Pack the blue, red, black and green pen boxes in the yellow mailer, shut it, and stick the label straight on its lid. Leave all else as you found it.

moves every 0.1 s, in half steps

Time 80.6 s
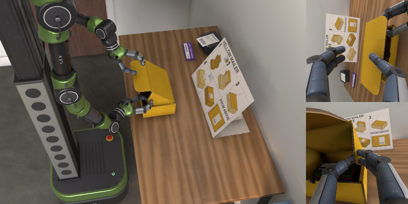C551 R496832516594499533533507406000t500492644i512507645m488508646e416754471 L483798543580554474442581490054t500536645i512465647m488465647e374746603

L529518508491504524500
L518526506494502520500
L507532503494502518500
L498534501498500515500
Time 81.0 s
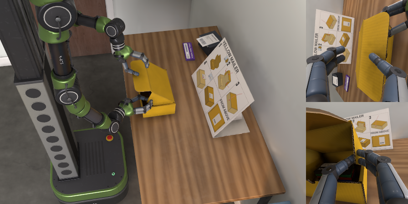C551 R496832516594500533533507406000t500492644i512507645m488508646e416754471 L486803543573562470433573488054t500536645i512465647m488465647e377749595

L496530500498500513500
L496522500
L498514501
Lt500503501
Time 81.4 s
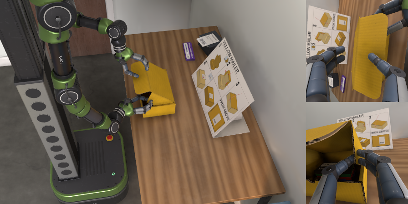C551 R496832516594500533533507406000t500492644i512507645m488508646e416754471 L485807543570565470430570488052t500534645i512465647m488465647e379750593

hold
Lt500504501
hold
Lt500504500
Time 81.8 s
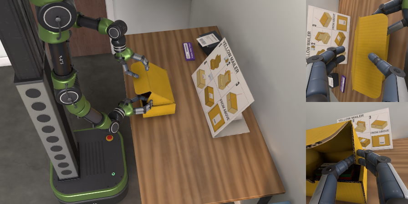C551 R496832516594500533533507406000t500492644i512507645m488508646e417754471 L486807543570565470430570488053t500535646i512465647m488465647e379750593

Lt500504500
Rt500510496i500496499m500489495 Lt500505500
Rt500501500i500499500m500499500
Rt500499500i500501500m500501500
Rt500498500i500503500m500502500
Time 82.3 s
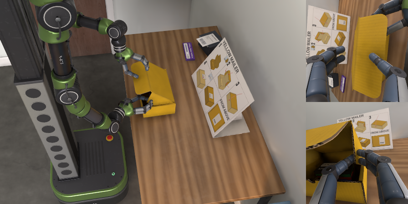C551 R496832516594500534533507406000t500491645i512507646m488509646e416754471 L486807543570565470430570488055t500537645i512465647m488465647e379750593

Rt500497499i500504499m500503499
Rt500494500i500506500m500505500
Ri500506501m500505500
Rt500496501
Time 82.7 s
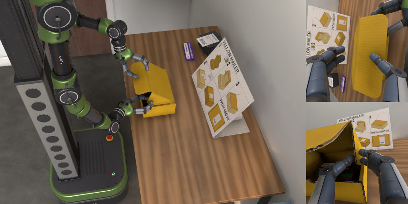C551 R496832517594500534534507406011t500486645i512513646m488514646e416754471 L486807543570565470430570488056t500538645i512465647m488465647e379750593

R495500499t500498501 Lt500502501
R489500497 Lt500501501
R480500494t500499500
R468498489t500499500i500501500
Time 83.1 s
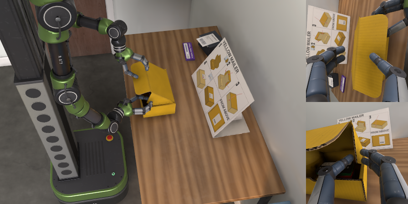C551 R495832516594500534534507406015t500484645i512515646m488516646e415754471 L485807543570565470430570488056t500538646i512465647m488465647e379750593

R456496482t500498500i500502500m500501500 L500500500500500500500
R450494476504496502500 Lt500500499
R456490473508492505500t500496500i500504500m500503500
R467488473510488505500t500497500
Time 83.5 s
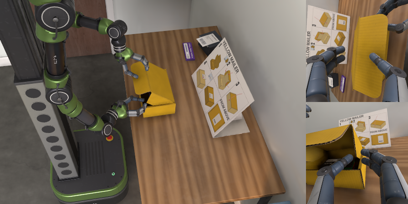C551 R487832513594500535535509407018t500482645i512517646m488517646e408753471 L485807543570565470429570488056t500538646i512465647m488465647e379750593

R477488474513486506500 L500500500
R491488470513482511500t500496500i500504500m500504500 Lt500500501
R505488462514478515500t500498500i500503500m500503500
R525486452512476521500t500495500i500505500m500506500
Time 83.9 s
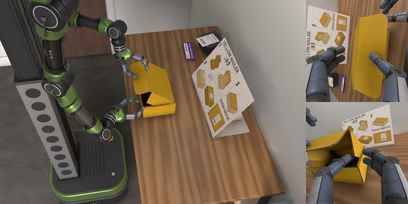C551 R484829508590502543542517411026t500478645i512521646m488520646e408753480 L485807543570565470429570488055t500537645i512465647m488465647e379750593

R542484446508476525500t500498500i500502500m500503500
R566480451503478528500t500494500i500506500m500506500
R587474459496478533500t500498500i500502500m500502500 L500500500500500500500t500500499
R605470481491480536500t500493500i500507500m500507500
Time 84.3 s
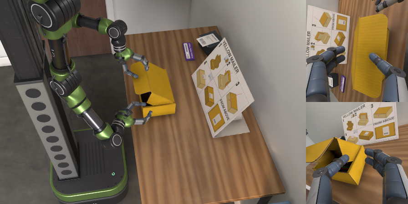C551 R494826500581515557551529419036t500473646i512526647m488526647e414754481 L485807543569565470429570488055t500537646i512465647m488465647e379750593

R614468503484482540500t500498500i500502500m500502500
R614472534479486543500t500493500i500507500m500507500
R610480557474490546500t500498500i500502500m500502500 L500500500
R599492578469492545500t500493500i500508500m500507500
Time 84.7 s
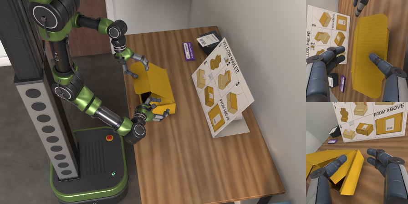C551 R513823503568541561551533421047t500467646i512531647m488531647e418755476 L485807543569565470429569488054t500536645i512465647m488465647e379750593

R587504593464496545500t500498500i500502500m500502500 Lt500500501
R571514602459498544500t500493500i500507500m500507500
R556522608456500543500t500498500i500502500m500502500
R540524612454502544500t500494500i500506500m500506500
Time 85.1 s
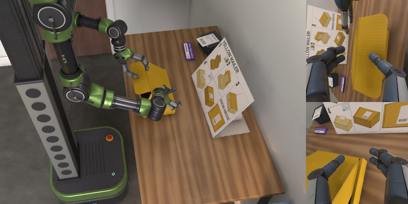C551 R526826519551571549545526415057t500462646i512537647m488536647e427755474 L485807543569565470429569488054t500536646i512465647m488465647e379750593

R529526613454504544500i500504500
R517524613453506545500t500497500 Lt500501500
R508524610451506543500
R501524598456508539500
